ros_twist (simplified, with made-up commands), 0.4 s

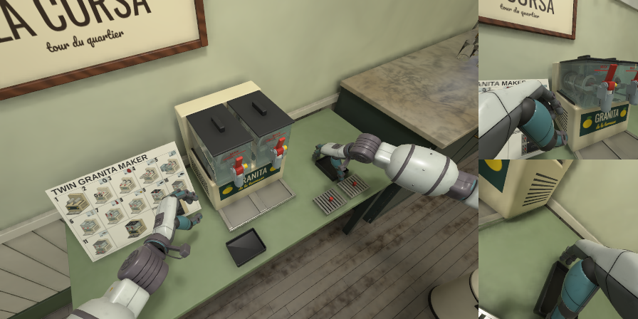R 724 -472 29, -1 -14 -99, 100 0 -1, 119, tips 20 -21 148, 30 135 150, 6 136 151. L 733 146 198, 24 -65 -72, -92 7 -37, 36, tips 22 -29 154, 34 -86 154, 9 -86 155. Base. Camera 323 198 869, 58 -31 -75, -50 -87 -2

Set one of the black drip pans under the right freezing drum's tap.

right_twist: {linear: {x: 0.000, y: 0.000, z: 0.000}, angular: {x: 0.00, y: 0.00, z: 0.00}}
right_gripper: {position: 0.116}
right_thumb: {thumb_x: 0.001, thumb_y: 0.029, thumb_z: 0.011}
right_index: {index_x: 0.000, index_y: -0.024, index_z: 0.010}
right_middle: {middle_x: -0.001, middle_y: -0.026, middle_z: 0.008}
left_twist: {linear: {x: 0.000, y: 0.000, z: 0.000}, angular: {x: 0.00, y: 0.00, z: 0.00}}
left_gripper: {position: 0.036}
left_thumb: {thumb_x: 0.000, thumb_y: 0.000, thumb_z: 0.000}
left_index: {index_x: 0.000, index_y: 0.000, index_z: 0.000}
left_middle: {middle_x: 0.000, middle_y: 0.000, middle_z: 0.000}
cmd_vel: {linear: {x: 0.000, y: 0.000}, angular: {z: 0.000}}
